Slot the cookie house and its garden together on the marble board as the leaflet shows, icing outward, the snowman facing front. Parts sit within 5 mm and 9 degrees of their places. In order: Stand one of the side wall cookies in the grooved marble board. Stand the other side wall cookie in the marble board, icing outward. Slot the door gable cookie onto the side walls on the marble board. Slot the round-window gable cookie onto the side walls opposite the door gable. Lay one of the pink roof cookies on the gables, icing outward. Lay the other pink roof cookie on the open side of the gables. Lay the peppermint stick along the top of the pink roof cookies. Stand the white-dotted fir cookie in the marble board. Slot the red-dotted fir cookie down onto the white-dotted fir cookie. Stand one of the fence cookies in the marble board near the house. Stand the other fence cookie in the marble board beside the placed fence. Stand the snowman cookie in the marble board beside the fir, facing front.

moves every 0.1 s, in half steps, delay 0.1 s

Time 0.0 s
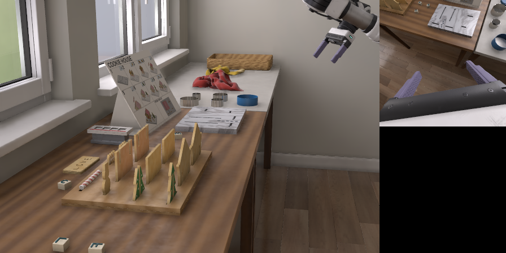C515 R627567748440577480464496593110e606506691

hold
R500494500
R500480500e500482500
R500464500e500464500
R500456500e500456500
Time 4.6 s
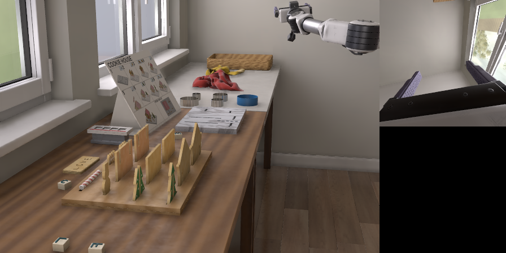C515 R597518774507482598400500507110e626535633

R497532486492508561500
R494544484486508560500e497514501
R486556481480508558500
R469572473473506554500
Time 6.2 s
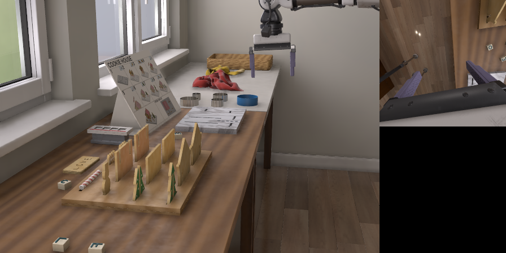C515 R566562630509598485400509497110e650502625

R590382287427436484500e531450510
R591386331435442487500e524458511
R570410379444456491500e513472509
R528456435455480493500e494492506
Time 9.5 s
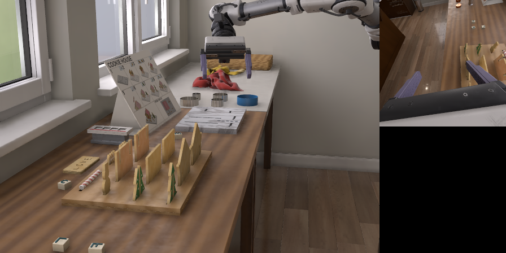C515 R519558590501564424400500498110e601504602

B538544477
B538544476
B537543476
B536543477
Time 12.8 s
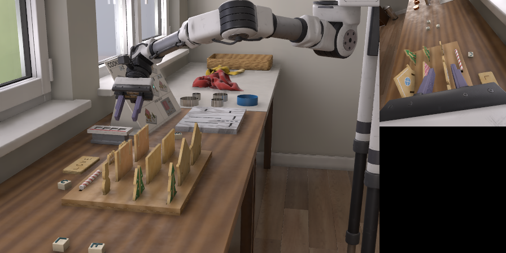C515 R454591586485564425402500520025e528522577

R499528494
R500512496
hold
hold
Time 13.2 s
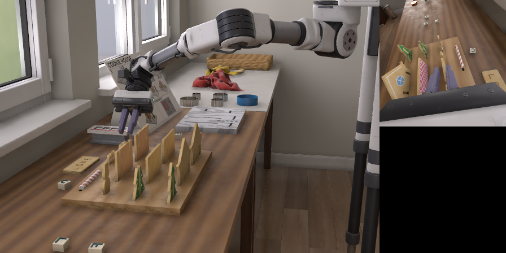C515 R454596585485564425402500520016e528524577

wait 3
R498504496
R497510493
R497520486
R496528481
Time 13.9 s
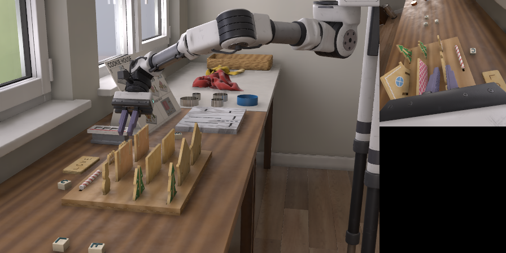C515 R454597584485564425402500520016e528526577

R495536478502500501500
R495540478
R496540481
R496536483
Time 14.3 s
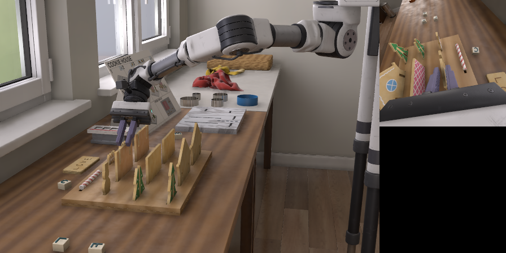C515 R453605580485565425402500520016e528530576

R498524489
R499512494
R499504497
hold
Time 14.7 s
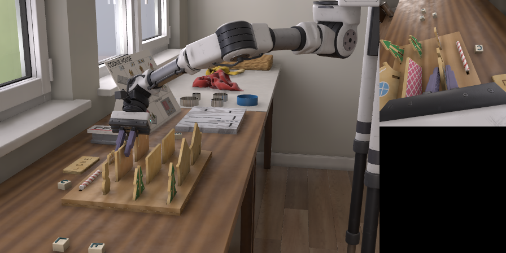C515 R452610578485565425402500520016e528532575

R500500500500500500492
hold
hold
hold
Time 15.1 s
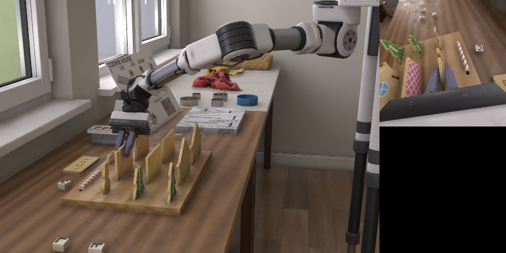C515 R452610578485565425402500520007e528532575

hold
hold
R500496500
R500492500
R500482500
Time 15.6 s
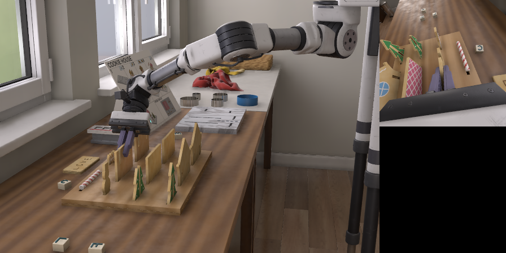C515 R452609577485565425402500520007e528532575

R500472500
R499456502
R501442503
R504426509500502500500
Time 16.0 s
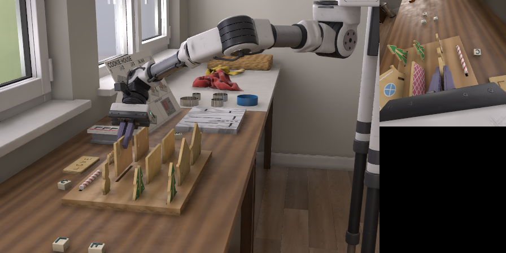C515 R452600578485565425402500520007e529527574

R507420519500506500500
R511426538500510500500
R519440555500516500500
R525460575500522500500
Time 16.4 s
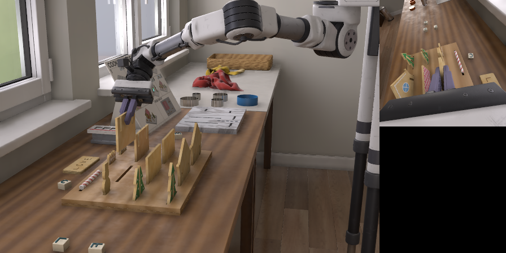C515 R455585585479565427404499528007e532517573

R528478589500524500500
R532492599501528498500
R533498604501530498500
R536500604501528498500
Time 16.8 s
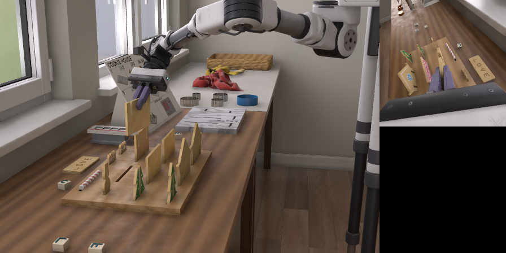C515 R462582606464565433412500547007e531512576

R535500605501528498500
R535500605500530500500
R535498605500530500500
R535500605501528498500
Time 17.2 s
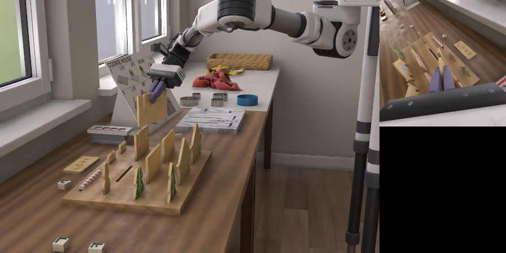C515 R469582629451565442424500565007e527512583

R537502606501528498500
R537504606501530498500
R537506606501530498500
R537508606500530500500
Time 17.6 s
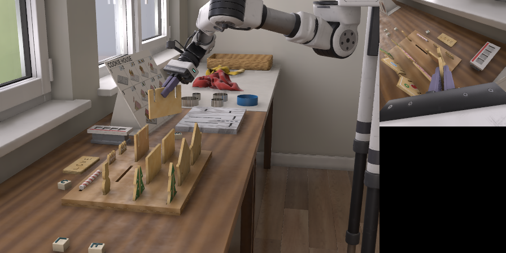C515 R477582651441566455439500580007e522512594

R537510606500530500500
R537512606501530498500
R537514606501528498500
R538512607501528498500e485508576
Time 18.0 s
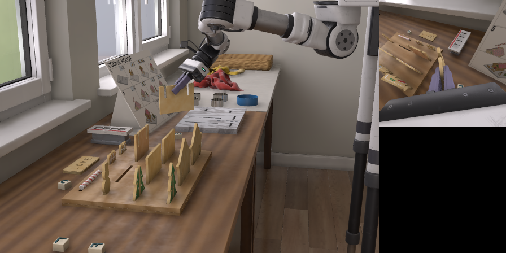C515 R485585674432567469458500591007e517515608

R538512607501530498500
R538512607500530500500
R538512607500530500500
R538512607501530498500
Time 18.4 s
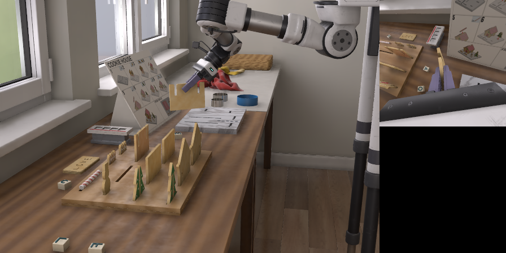C515 R493588698427567484479500598007e515517625

R539512606501530498500
R539512606501530498500
R540512608500530500500
R539514606500530500500e511510571
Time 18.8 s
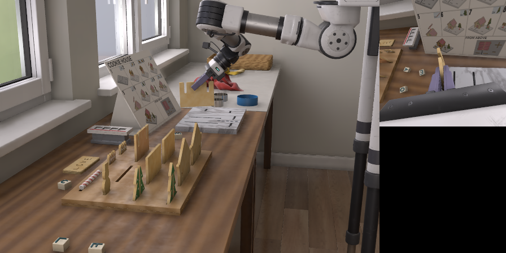C515 R501590721426568500501500600007e516521640

R538516600501528498500e513510565
R533524583501524498500
R526530564500518500500
R515534540500512500500
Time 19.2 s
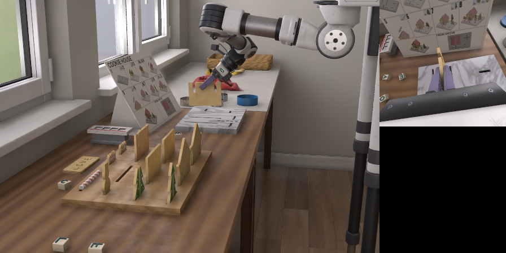C515 R508595739428568513518501598007e518524653

R508532521
R503520507
R502508501
hold
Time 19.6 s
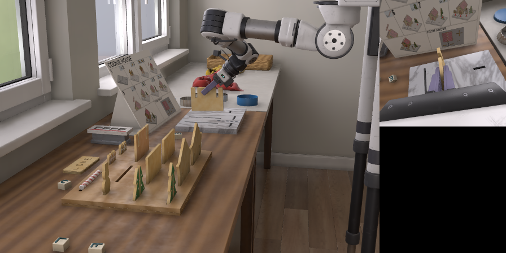C515 R509600742428568515520500598007e519527655

R498502499
hold
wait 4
R498502499
R497506498
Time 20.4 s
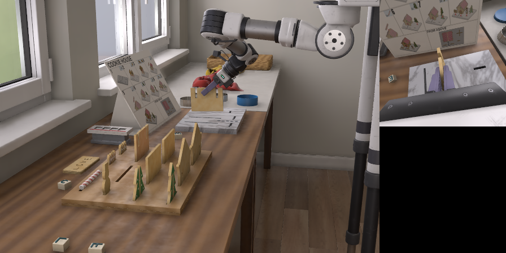C515 R509600741428568515520500598007e519527655

R493510496501500498500
R492512495
R492514495501500498500
R493514496
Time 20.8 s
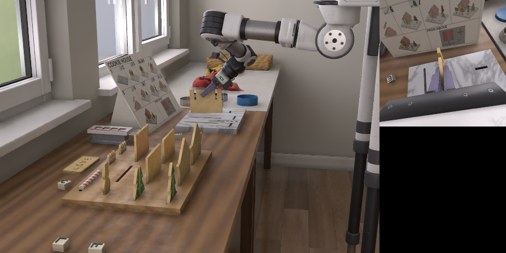C515 R508602741429569515520500598007e518529654

R495512497
R498510499
R500510500
R500508500
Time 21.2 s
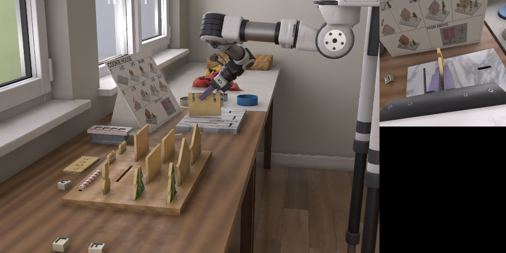C515 R507605740429569515520499598007e518530654

R499506502502500501500
R499506502502500504500
R500506500501500506500
R503504499500502507500
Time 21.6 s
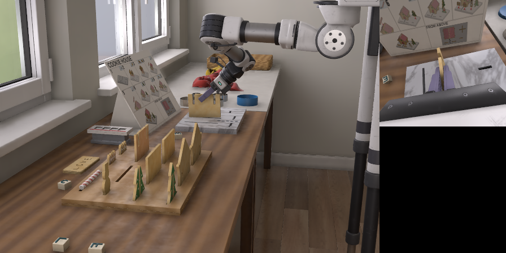C515 R507607740428568516520499598007e518531654

R503500499501500506500
hold
hold
hold
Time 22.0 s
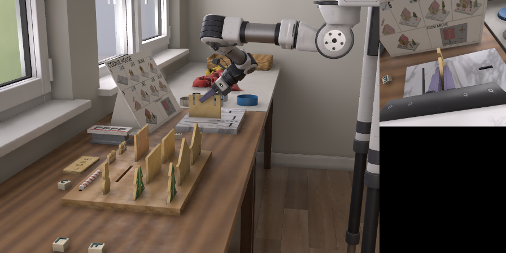C515 R507607740426565516520499598007e518532655

hold
R500502500
R500504500
R500506500
R500508500
R500510500
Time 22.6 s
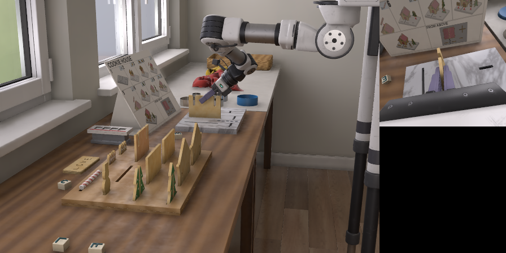C515 R507608740426565516520499598007e519532655

R503508499
hold
hold
R500500500
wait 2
R500500500500500500503
hold
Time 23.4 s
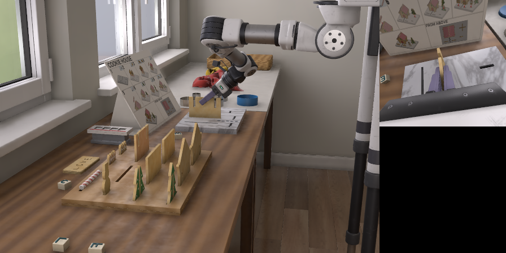C515 R507609740426565516520499598007e519533655

hold
hold
hold
hold
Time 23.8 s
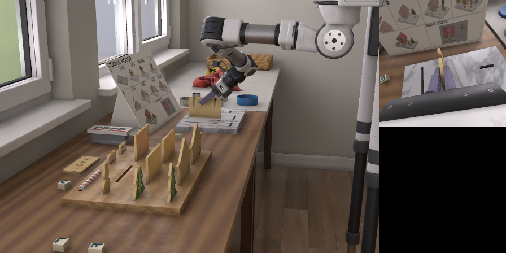C515 R507609740426565516520499598010e519533655

R500500500500500500506
hold
hold
hold
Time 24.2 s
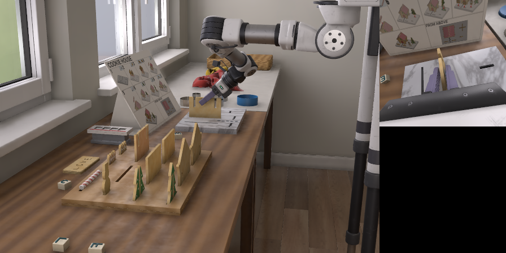C515 R507609740426565516520499598016e519533655

hold
hold
R503496499
R506490499
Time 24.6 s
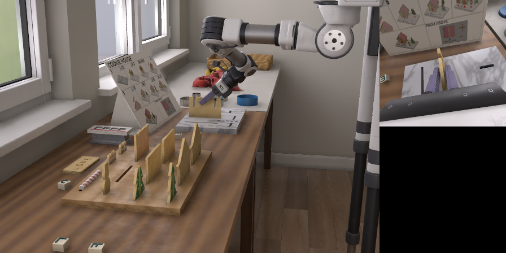C515 R507609740426565516520499598016e519533655

R511476498
R515464495
R516454489499504497500e499464487
R515452481499506494500
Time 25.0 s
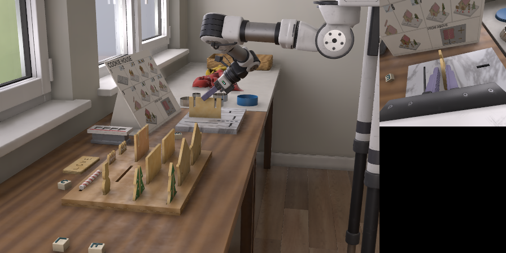C515 R510602739427566517521499598016e518528654

R504460464496512491500
R492476450495518485500
R477490436493524481500
R467498425491528477500
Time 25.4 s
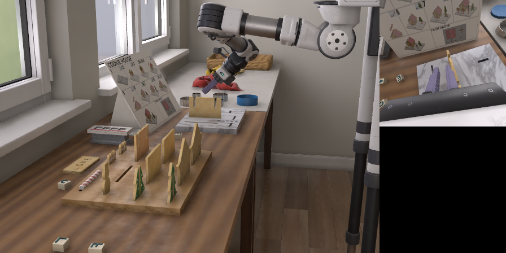C515 R509596729436573523533499594016e515521637

R464502418489530476500e500468370
R466502416490530479500e510466376
R465502414489532481500
R463500410489532481500
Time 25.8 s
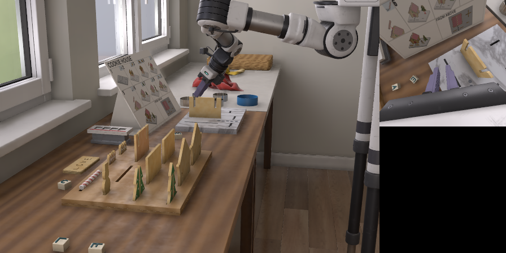C515 R502596711454584529554500584016e517514610

R459500408487534483500
R459500405487536487500
R458500402489536491500
R456498401491536492500
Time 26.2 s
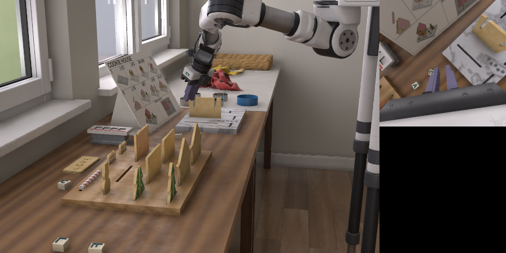C515 R493596690471590532573500568016e525510589

R455498400493538496500
R455498400497538498500
R455498400502538501500
R455498400503538502500
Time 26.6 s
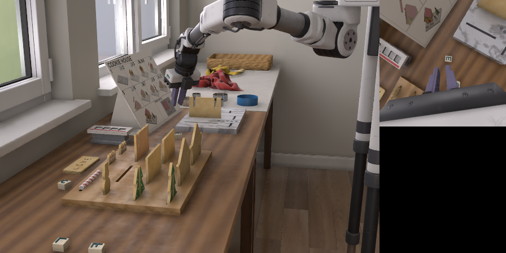C515 R483595669481591537589499546016e534513572

R455498403508538503500
R456496405511538505500
R455496407516536505500
R458496409517536504500
